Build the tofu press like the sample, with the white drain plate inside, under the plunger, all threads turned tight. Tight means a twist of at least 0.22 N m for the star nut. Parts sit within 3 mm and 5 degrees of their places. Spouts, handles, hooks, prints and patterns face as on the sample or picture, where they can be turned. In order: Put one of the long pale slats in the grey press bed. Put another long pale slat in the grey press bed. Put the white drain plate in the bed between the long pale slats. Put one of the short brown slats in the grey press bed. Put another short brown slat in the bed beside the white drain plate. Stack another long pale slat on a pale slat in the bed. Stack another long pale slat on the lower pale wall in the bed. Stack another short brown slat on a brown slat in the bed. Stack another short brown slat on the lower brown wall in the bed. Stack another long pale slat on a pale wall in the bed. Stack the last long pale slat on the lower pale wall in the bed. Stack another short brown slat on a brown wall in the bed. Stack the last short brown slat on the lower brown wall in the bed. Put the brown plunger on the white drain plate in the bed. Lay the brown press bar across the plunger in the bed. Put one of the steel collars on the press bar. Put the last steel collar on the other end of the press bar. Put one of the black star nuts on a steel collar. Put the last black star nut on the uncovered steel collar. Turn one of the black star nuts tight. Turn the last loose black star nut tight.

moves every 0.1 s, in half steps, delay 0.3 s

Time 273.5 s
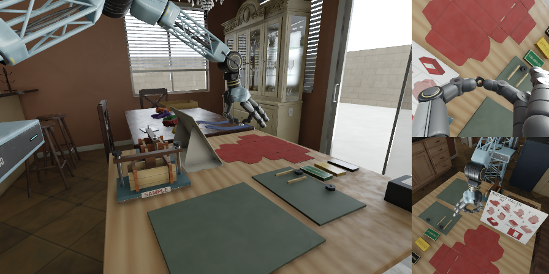C517 R537557487520597514586489451013t500480658i530609669m500516661r470608669e435438426

R394474545
R393472547501502502500i500501499r500502499
R391472547
R394472545499502504500
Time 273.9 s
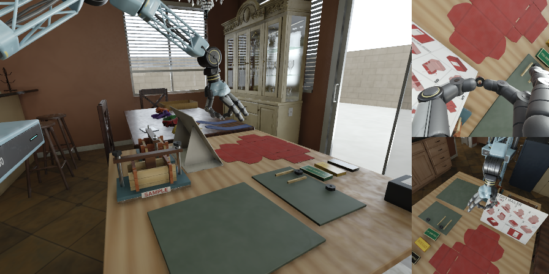C517 R513550498520597514586490450013t500480658i530608669m500516661r470608669e416426430

R394474543
R394474545i500499501r500499501
R392472545501502502500
R393470547
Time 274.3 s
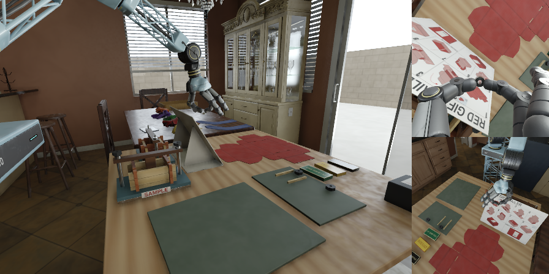C517 R491545507518597514585491448013t500480658i530609668m500516661r470610668e401420432

R394474545t500502499i500501500
R394474545500500502500
R394472545500502502500
R394472544r500501499
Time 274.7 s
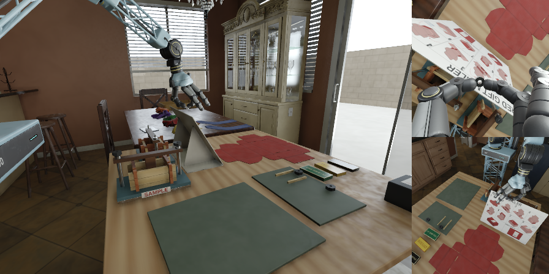C517 R469539516518597515585492447013t500480658i530609669m500516661r470609669e387415432

R394472545501502502500
R392472545i500499500r500499500
R394474545501502502500e441498504
R393478547e441502506
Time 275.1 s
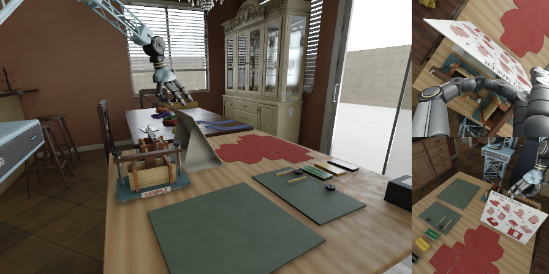C517 R447533526517597515584493446013t500480658i530610668m500516661r470609669e375413432

R391486547500502502500i500499501e446506509
R396500544e451512513
R413534536501500502500e460522521
R435570529501500502500i500500499r500501500
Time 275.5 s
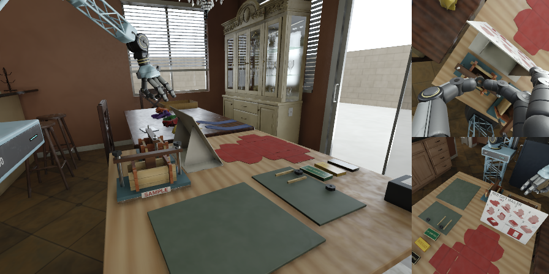C517 R425529535516598515583494445013t500480658i530609669m500516661r470608669e363413432

R465600516
R488612505i500502499r500502499
R500608498
R502596499
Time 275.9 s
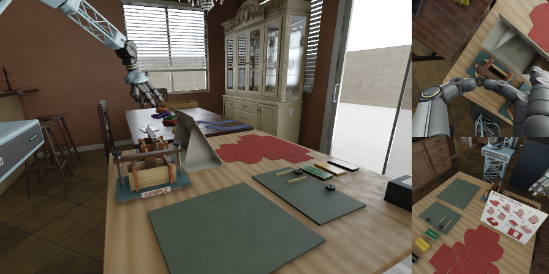C517 R411538541516598515583495445013t500480658i530608669m500516661r470609669e357417436

R500574500
R500550500
R502522499
R502506499
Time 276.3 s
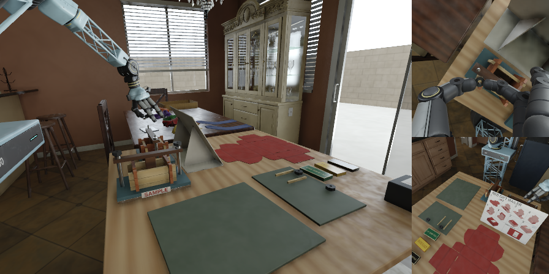C517 R411560541515598514583495445013t500480658i530610668m500516661r470610668e357426444

hold
hold
hold
hold
hold
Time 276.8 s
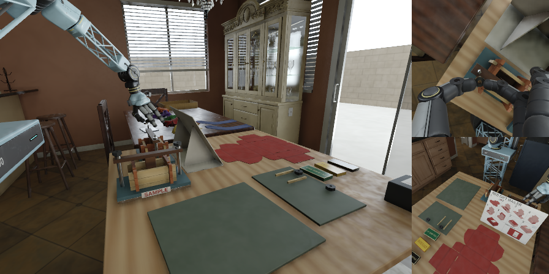C517 R411564541515598515583496445013t500480658i530610669m500516661r470610668e358429447

R500498498
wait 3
R501500502
R503500505
R504502507
R504504507
R504504507
R506504508
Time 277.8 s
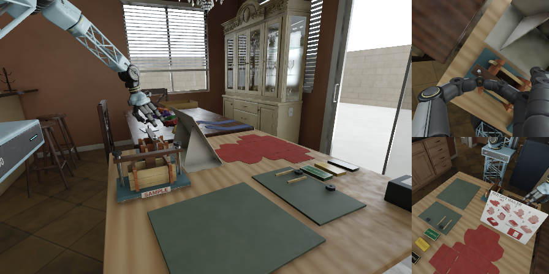C517 R411564542515598515583496445013t500480658i530610669m500516661r470610668e358429447

R506504508
R506504508
R502504507
R501506502
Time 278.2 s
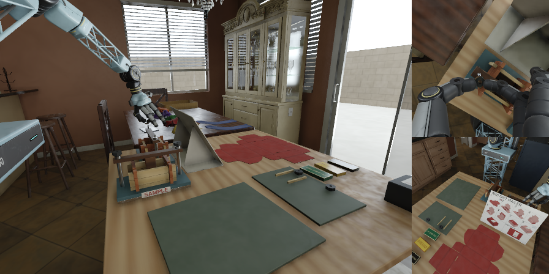C517 R412565544515598515583495445013t500480658i530610669m500516661r470610668e359431448

R500508500
R500510498
R500510498
R500510498
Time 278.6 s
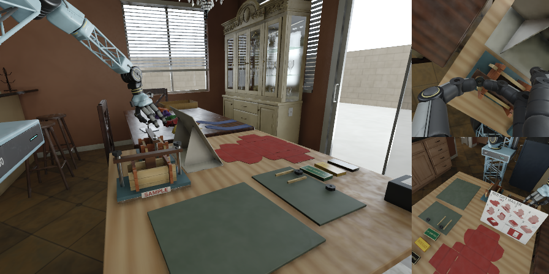C517 R413566545515598515583496445013t500480658i530610669m500516661r470610668e360432449

R500510500
R500510500
R500510500
R500508498
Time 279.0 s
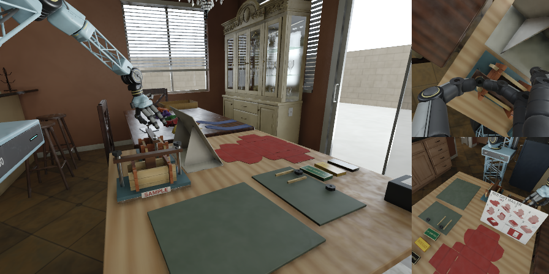C517 R413569545515598515583496445013t500480658i530610669m500516661r470610668e360433450

R500508498
R500508498
R500510500
R500510500
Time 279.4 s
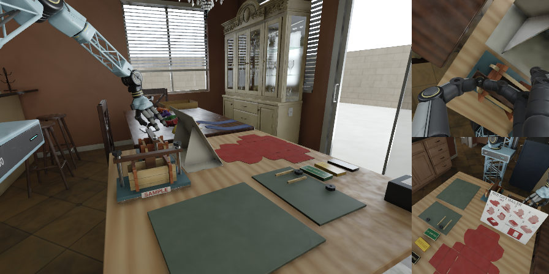C517 R413571545515598515583496445013t500480658i530610669m500516661r470610668e360434451

R502508500
hold
R500500500
hold
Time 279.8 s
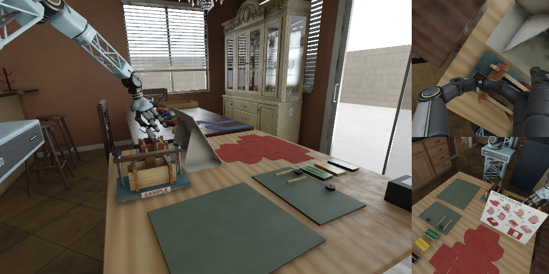C517 R413573545515598515583496445013t500480658i530610669m500516661r470610668e360435451

hold
R500500498
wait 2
Rt500501500i500500499m500497499
Ri500500499m500499500
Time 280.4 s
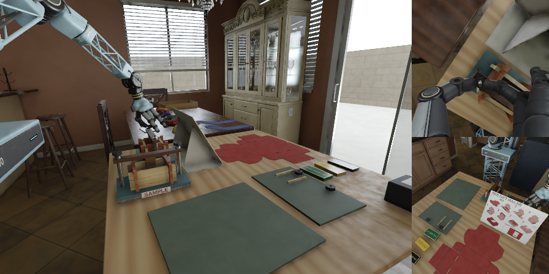C517 R413573545515598515583496445013t500480658i530610669m500516660r470610668e360435451

Rt500499500i500501500m500501500
Ri500501500
R500498500t500498500m500502500
R500492500t500498500m500502500
R500474500t500496500i500503498m500505500r500503498
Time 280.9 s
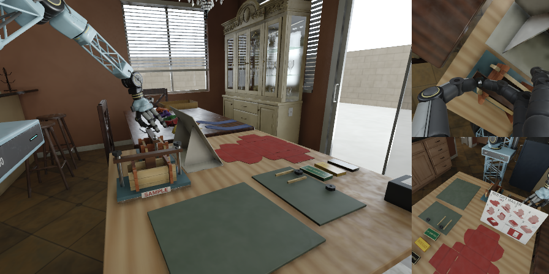C517 R413573545515598515583496445014t500479658i530611668m500516660r470610668e360435451

R500454498t500494500i500509493m500507500r500509494
R500428498t500492500i500511491m500509500r500511492
R500408498t500494500i500510492r500510492
R500390500t500497500i500507494r500507494
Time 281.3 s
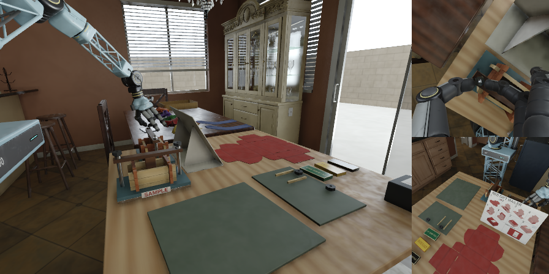C517 R413568545515598515583496445021t500476658i530613667m500520660r470613666e360433450

R502384500i500504496
R516386502500502500500i500502498
R536398505500506500500
R571432505500510500500r500501499
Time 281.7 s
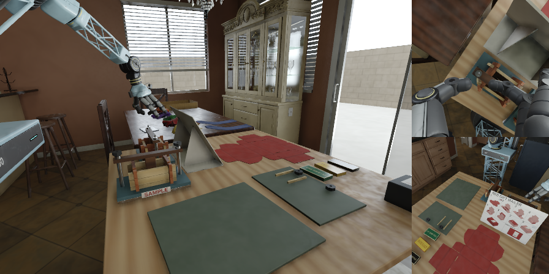C517 R413547545515598515583496445033t500471658i530623658m500527661r470623658e359423442

R600470503500512500500i500501500
R616502498502512500500
R617516492502512500500
R615524486502512499500
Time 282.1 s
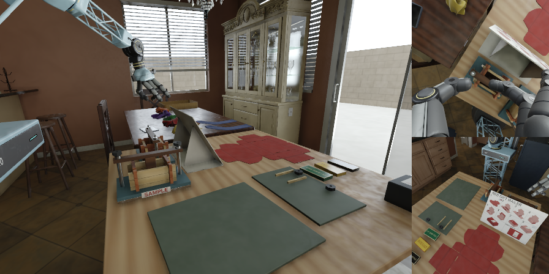C517 R426532546516598515580496440033t500470658i530624657m500527661r470624657e364421440

R615530484502514499500
R615532479502514499500
R614530475502512499500
R611530470502512499500
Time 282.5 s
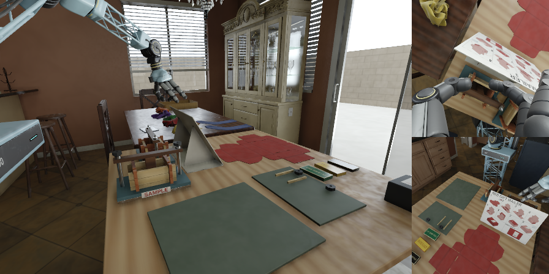C517 R449537543518597514574496433033t500471658i530625657m500527661r470625657e377426444

R609532468503514497500
R608532463503514497500
R607532461502512499500
R607530459502512499500
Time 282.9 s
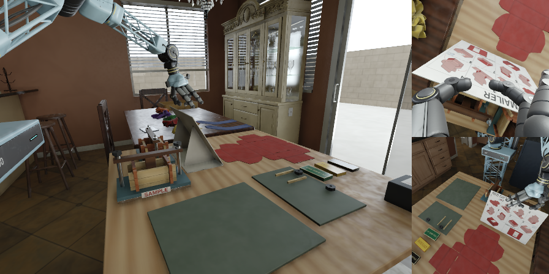C517 R473543538520597514567497426033t500471658i530625657m500527661r470625657e389433446

R606532455502514499500
R603532452503514497500e554530499
R602532447503514497500e552530497
R600532445502512499500e555530493
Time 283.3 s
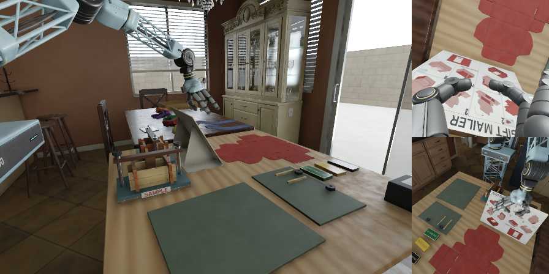C517 R492549531521597513561497421033t500471658i530625657m500527661r470625657e399437446

R600530445502512499500
R600532440502514499500
R596532438503514497500
R595532435501512496500
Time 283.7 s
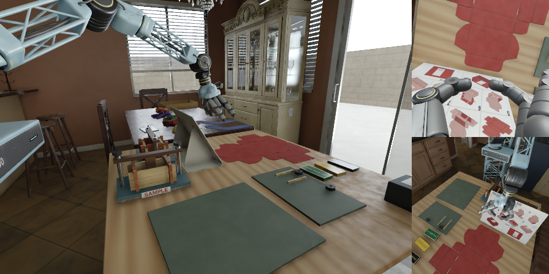C517 R515557519523596512553498415033t500471658i530625657m500527661r470625657e414445445

R595530435501512496500
R593532433500514498500
R592532430502514499500
R590532430502512499500
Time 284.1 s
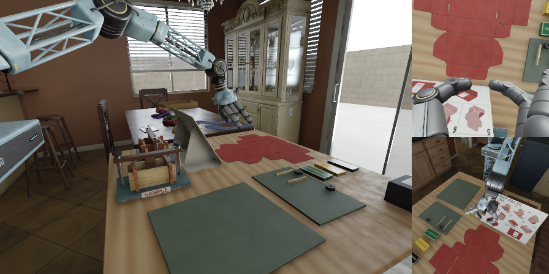C517 R535563506526596511545498410033t500471658i530625657m500527661r470625657e426452442

R590530430503512497500
R588532427501514496500
R588530427501514496500
R586532427502514499500
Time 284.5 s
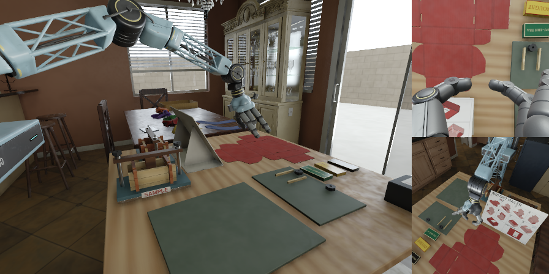C517 R554570492528596509536499407033t500471658i530625657m500527661r470625657e439460436

R587532425502512499500
R587532425501512496500
R587532425501512496500
R584538426501514496500
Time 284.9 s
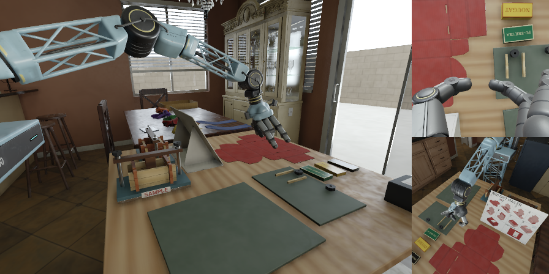C517 R569576479529595507528499404033t500471658i530625657m500527661r470625657e448467431

R583544426503514497500
R569552439503512497500
R556556450500510498500
R534554471500506498500
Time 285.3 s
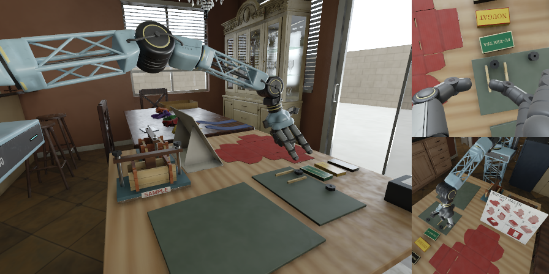C517 R589584461532595505517499402033t500471658i530625657m500527661r470625657e463484419

R518544486500504498500
R505522495
hold
R500500500
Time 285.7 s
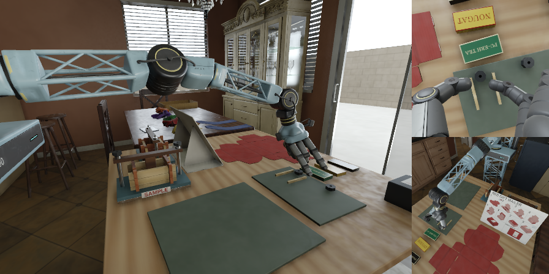C517 R597595454532595504512500401033t500471658i530625657m500527661r470625657e470499412

hold
R500502500
R502514500500500498500
R502530500
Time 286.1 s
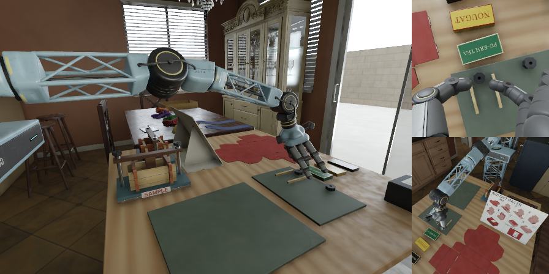C517 R597596454533594504512500401033t500471658i530625657m500527661r470625657e470499412

R502540500499500498500
R502538500
R500532500
R500524500
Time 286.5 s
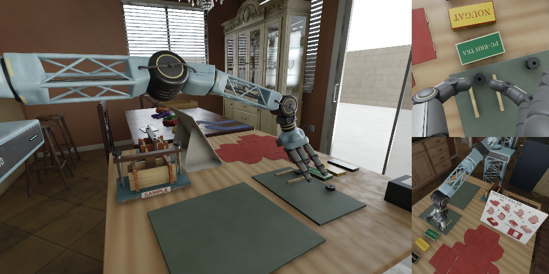C517 R598601454534594503512499401033t500471658i530625657m500527661r470625657e471503412

R500514500
hold
hold
hold
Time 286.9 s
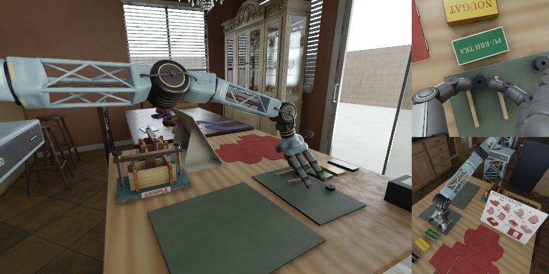C517 R598606454534594503512499401033t500471658i530625657m500527661r470625657e471508411

Rt500504500m500496500
Rt500505500m500494500
Rt500505500
Rt500504500m500494500
Rt500499499m500498498
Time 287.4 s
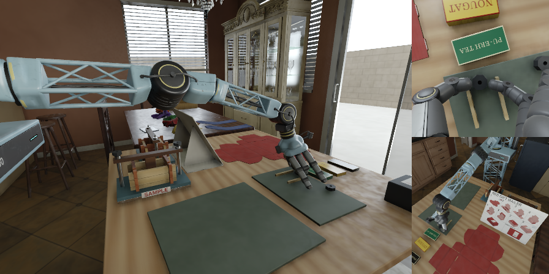C517 R598606454534594503512499401028t500473658i530625657m500524661r470625657e471508411

Rt500500498i500496503m500495497r500495505
Ri500493506r500493506
Rt500503499i500493506m500496499r500493506
Ri500492506r500492506
Ri500492506r500496503
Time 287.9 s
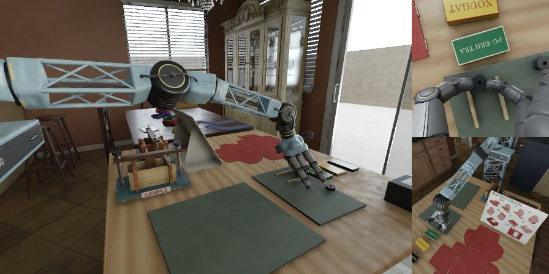C517 R598606454534594503512499401024t500474657i530623659m500521659r470623658e471508411

Ri500492506m500496499
R500498502t500503499i500492505
R500490502
R500484502
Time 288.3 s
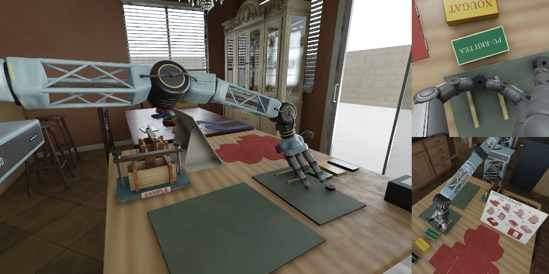C517 R598606454534594503512498401024t500474658i530614666m500521660r470613667e471508411

R500480500i500496502
R500484498t500502499i500499500m500497499r500504497
Ri500502499
Ri500504498r500505496
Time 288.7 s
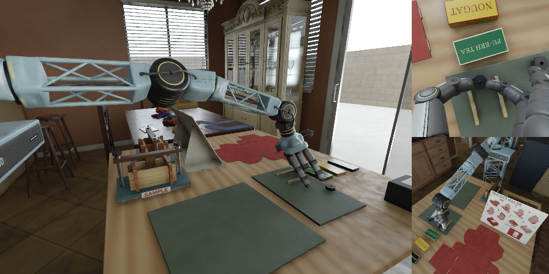C517 R598603454534594503512499401024t500474658i530606670m500521660r470610669e471505412

R500500500i500504498r500505496
hold
R500488500
R498470501
R491444504
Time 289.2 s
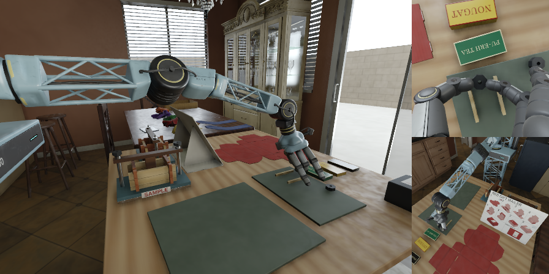C517 R598602454534594503512499401024t500474658i530609669m500521660r470611668e471505412

R482424506500496500500
R470408513500494500500e467396533
R454404519500490500500e457386539
R437408528500488502500e445384538
